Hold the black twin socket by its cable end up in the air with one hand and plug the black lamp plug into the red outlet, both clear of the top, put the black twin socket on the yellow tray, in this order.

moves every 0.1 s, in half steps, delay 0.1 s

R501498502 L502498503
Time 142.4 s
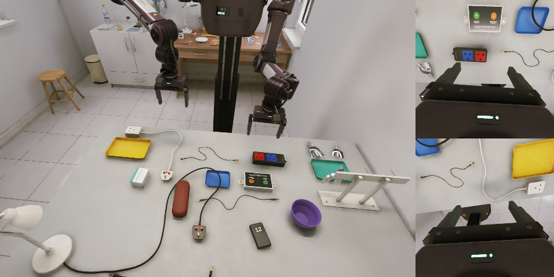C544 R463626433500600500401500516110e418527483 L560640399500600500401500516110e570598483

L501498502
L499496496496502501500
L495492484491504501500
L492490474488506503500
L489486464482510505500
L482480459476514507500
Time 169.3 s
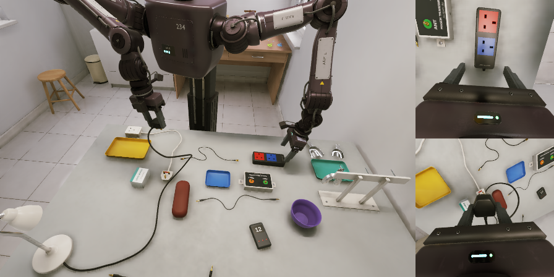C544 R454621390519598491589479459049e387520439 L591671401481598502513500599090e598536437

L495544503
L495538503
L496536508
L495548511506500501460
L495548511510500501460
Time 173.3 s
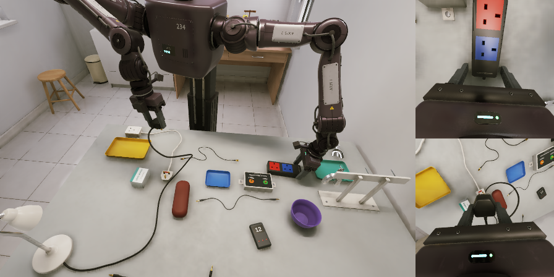C544 R454621390519598492589479459049e387520439 L604684385481598504518500598074e597550420

L498514501
hold
L499498503
L498498504499500498460
L499498503499500498460
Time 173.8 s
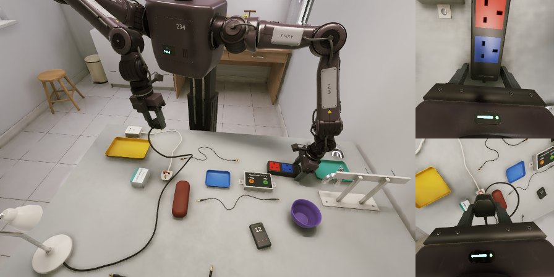C544 R454621390519598492589479459049e387520439 L604686385482598504519500598074e596552419

L499498503500500500460
hold
L498498501500500500460
L498498501500500500460
L498498501500500500490
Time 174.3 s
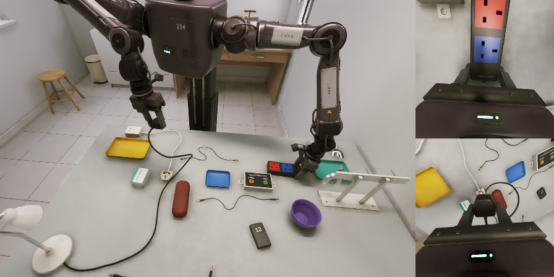C544 R454621390519598492589479459049e387520439 L604686385482598504519500598059e596552419

L499498503500500500490
L499498503498500501490
hold
L499498503500500500500
hold
hold
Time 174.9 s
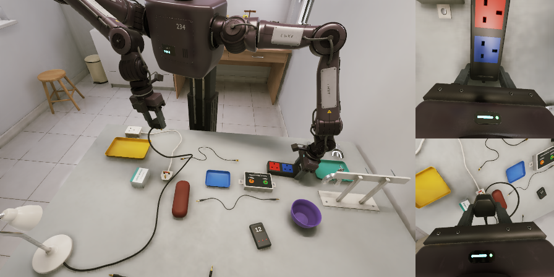C544 R454621390519598492589479459049e387520439 L604686385482598504519500598059e596552419

hold
hold
hold
L498496504
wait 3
L492462503
L482428505
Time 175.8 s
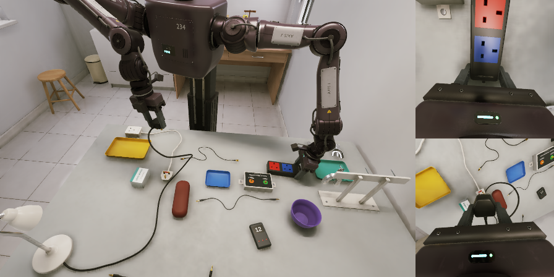C544 R454621390519598492589479459049e387520439 L604683385482598504519500598059e597549421

L466418506499502498500
L448428508499504498500e505458547
L431438507499504498500e503470541
L420448505499504498500
L410454502499506498500
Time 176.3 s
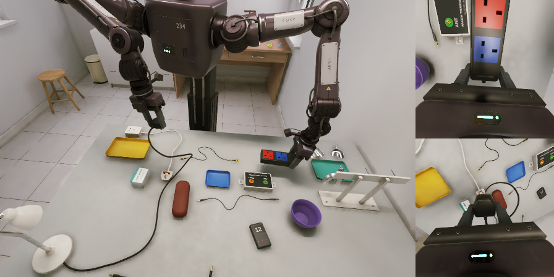C544 R454621390519598491589479459049e387519439 L591666387484599503521501598059e598539432

L406458499498506497500
L403462499499506496500
L403462499501506497500
L403462499499506498500
L403464499498506497500
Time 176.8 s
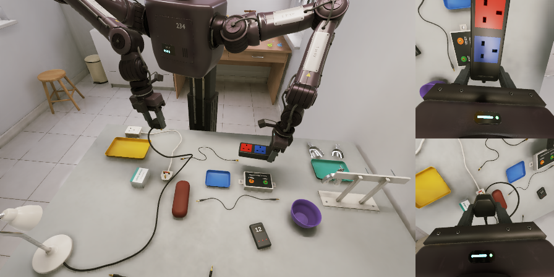C544 R454621390519598492589479459049e387519439 L565655386488599502527501596059e598536435

L403464499498506497500e503532472
L403462499499506498500
L405464498501504497500
L402468497499504496500
L401470496498506497500
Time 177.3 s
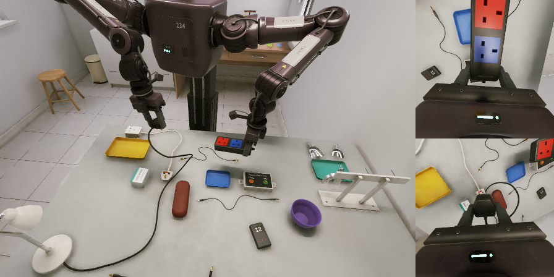C544 R454621390519598492589479459049e387519438 L536645385493600501532501595059e597547422

L404474496498506497500
R498500504 L427482498501504497500
L451490499501504497500
L461494499
L462494501
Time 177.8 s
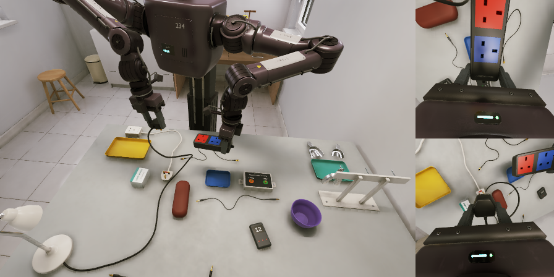C544 R454621390519598492589479459049e387519438 L518641383496600501536501593059e589560404

L461492499500502500500e473512458
L443490497499504498500e453490435
R497500502497498499500 L418486492498506497500e419478410
L401484491498506494500e395470399
R497502502e502500499 L396484492499506496500e388460413
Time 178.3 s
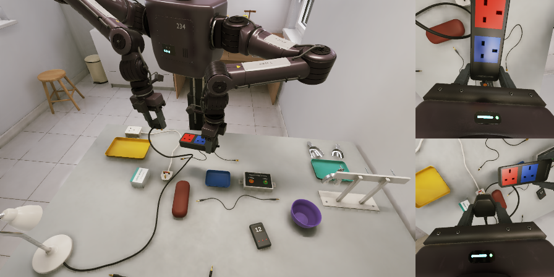C544 R454621390520598491589478460049e387519439 L500639382499600500539500592059e571558385

R499506503e504506495 L407486494499506498500e399456437
R502512503 L426486496499504498500e408454458
R507522503 L447490499499504498500e432464473
R510534501 L467492500e455478486
R507528500 L484496501e478488495
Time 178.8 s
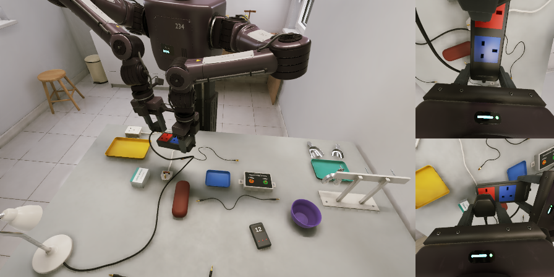C544 R455626390520598491589478460049e388521437 L482637380502600500543500590059e552548375

hold
R499500503
L498494504
R498498504500498500500
hold
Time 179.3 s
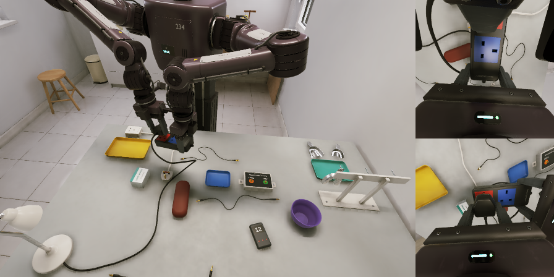C544 R456629389520598491589478460049e389523435 L481637380501600500543500590059e550546374

hold
R499502503
R499504503499498503500
R499504503
R499504503501500502500
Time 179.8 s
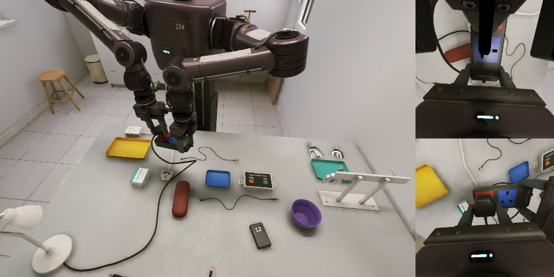C544 R456630389519598491590479461049e390524435 L481637380501600500543500590059e550546374

R499506503
R499506503
R499504503
R499504503
hold
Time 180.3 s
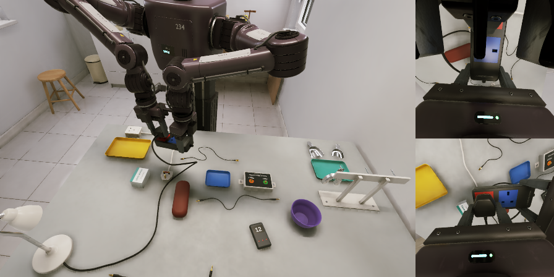C544 R456631389519598492590480461049e390525434 L481637380501600500543500590059e549546374

L499498503
R498500504
hold
R498500504
R499504503499500498500
R499510503
R499512503498500497500
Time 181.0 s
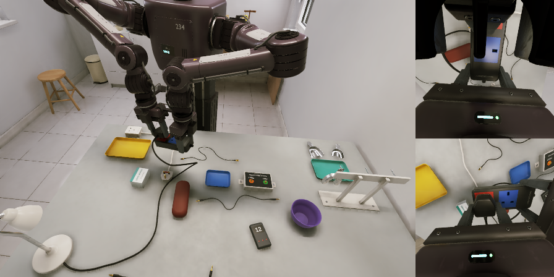C544 R456632389520598492590479461049e390526434 L481637380502600499543500590059e549547374

R499512503
R499510503
hold
R498502504
hold
